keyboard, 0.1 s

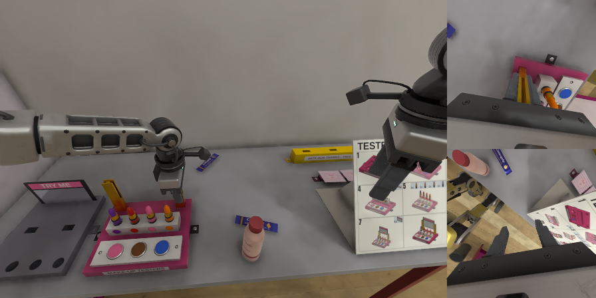R 275 240 228, 0 100 0, 52 0 85, 56. L -128 425 341, 1 100 0, 7 0 -100, 14. Base. Camera 492, 0 60 80, 100 0 0

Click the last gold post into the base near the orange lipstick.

L> x14
